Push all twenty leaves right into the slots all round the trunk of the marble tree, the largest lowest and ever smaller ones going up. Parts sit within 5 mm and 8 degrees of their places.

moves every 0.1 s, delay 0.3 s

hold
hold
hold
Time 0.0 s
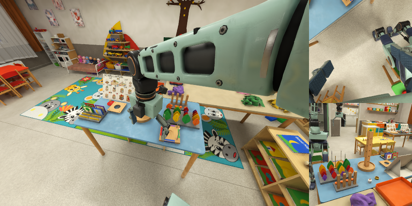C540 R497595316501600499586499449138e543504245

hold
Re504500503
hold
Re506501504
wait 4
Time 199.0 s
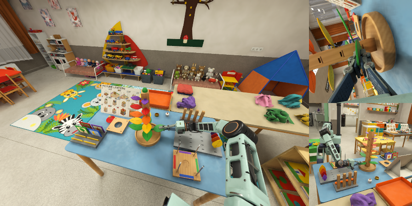C540 R516677377403521508521598502003e592597313

R495502500
R497501500
hold
hold
R500500500
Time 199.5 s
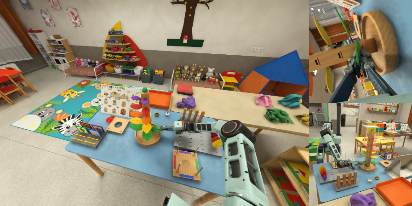C540 R513678377403521508521598502003e591597314

hold
hold
hold
R500500500500500500514
hold
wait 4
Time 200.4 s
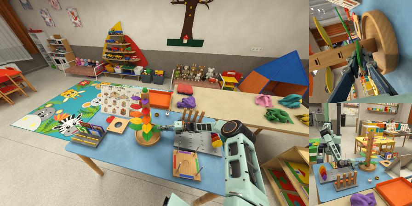C540 R513678377403521508521598502020e591597314

R503500500
R513498498
R525495497
R537491496
R542490495501499499500
R543492492505495494500
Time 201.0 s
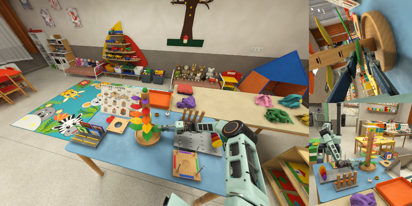C540 R518677376403521508521598502020e593596312

R538494488508492490500
R534495487510490488500
R532496487510490488500
R532496488511489488500
R531496488510489488494
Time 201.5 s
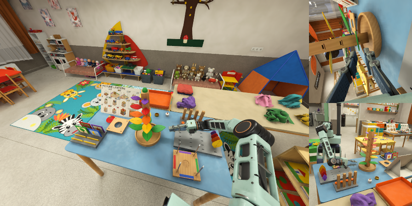C540 R538673372405530503531594512020e599590309

R531496489510489487500
R531496488510489487500
R531496488510489487500
R532495489510489487500
R531495489510489488500
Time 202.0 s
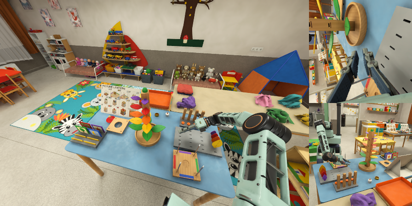C540 R556671366415552493546580537014e600578306

R532495489509489488500
R533494489509489488500
R533494489509488487500
R533494489509488487500
R533494490509488488500e495477490
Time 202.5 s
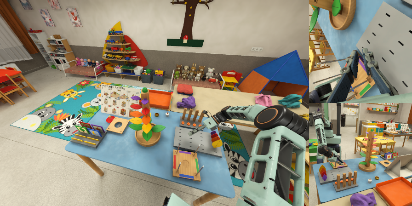C540 R574668360431571489552560561014e601565302

R534493490509488488500e495477490
R534493490509488488500e496478488
R535493489509489487500
R536493489509489487500
R535492489509488488500
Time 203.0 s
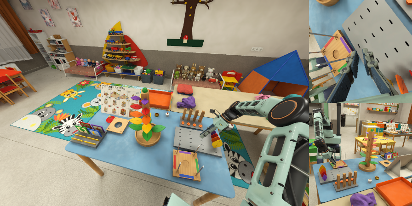C540 R592665354451587490546535581014e599553296

R535493489508488488500
R536493489508488487500
R533493490507489488500
R525495492505492491500
R517497495504495494500
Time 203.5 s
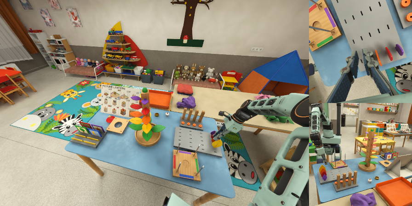C540 R612661348474596498532511594014e598541287

R508499497
hold
hold
R498511502
R497522503499500499500
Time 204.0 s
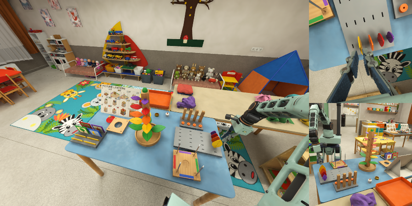C540 R622659345485599504522500598014e598536282

R496533503
R495537502
R495532500500500500500
R496522500
R498511500
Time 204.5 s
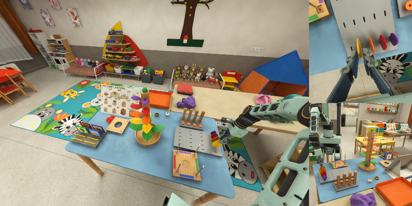C540 R620672346485599502522501598014e600543287

hold
hold
R500500500500500500486
hold
hold
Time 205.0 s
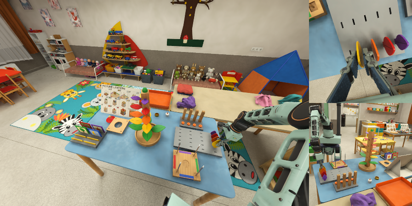C540 R619678346485599502522501598014e601546289

hold
hold
hold
R500498500
R500491500
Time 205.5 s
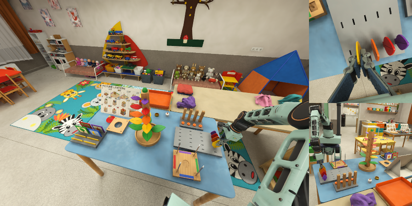C540 R619678346485599502522501598003e602546289

R499484501
R495481501499501502500
R490482502498503504500
R481487505495507507500
R471491508493510509500
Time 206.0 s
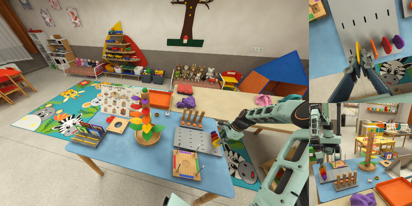C540 R618672347485599502523501597003e600543287

R465494509492511511500
R465495509492511512500
R464496509491511513500
R465497510491511512500
R465496510492512512500
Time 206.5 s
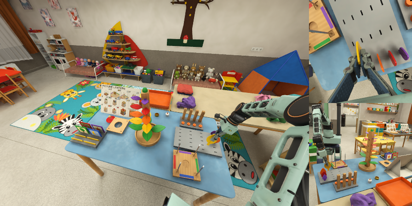C540 R605667350470595495536516592003e598544290

R465496510492512512500e498513511
R466496510491511512500e498515512
R466496510491511512500e499515511
R466496510491512512500
R466496511491512512500
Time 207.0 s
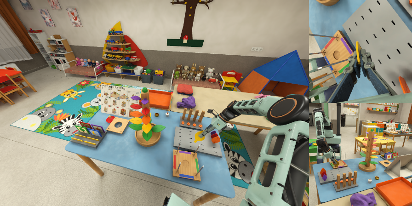C540 R585665355449585489549540578003e597551296

R466496512491511513500
R468496512491511513500
R468496511491511512500
R468495512491511512500
R467495513491511512500
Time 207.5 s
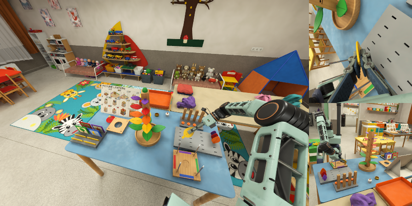C540 R565662361427567488552565555003e597561302

R469496513491511512500
R469496514491511513500
R469495514490510513500
R470495514490510512500
R470495515490510512500
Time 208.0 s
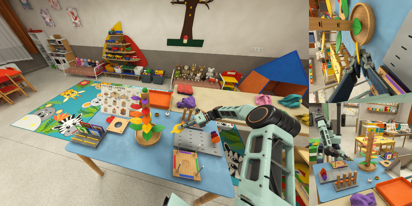C540 R549660368414550494545582534003e597567305

R472496514491510512500
R473496514491510512500
R478497511492508509500
R485498508495505506500
R492499505498503503500
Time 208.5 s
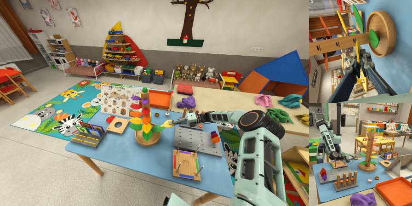C540 R533658375404529503529595510003e597577308

hold
hold
R501500499500500500500
hold
R500500500
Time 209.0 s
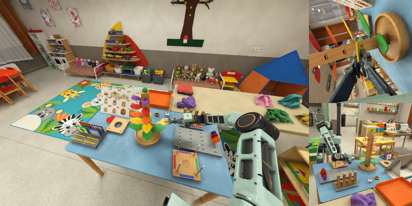C540 R527657378403522508522598502003e596581309

R496500500
R488501499
R482503498
R479504498
R482504499
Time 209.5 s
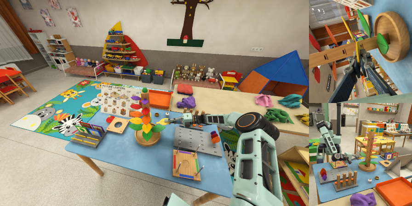C540 R526657378403522508522598502003e596580309

R485503499
R489502499
R491502499
R492502499
R492502499
